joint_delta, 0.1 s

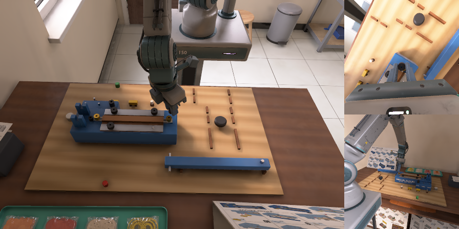R joints 37 38 27 102 -11 53 -132, 529 -114 125, -11 16 -98, 81 58 0, 20. Torso joints 530. Base. Camera 978 -125 646, -63 2 -77, 0 100 3

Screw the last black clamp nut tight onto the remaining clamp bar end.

R510560509397448567384490 B500500500
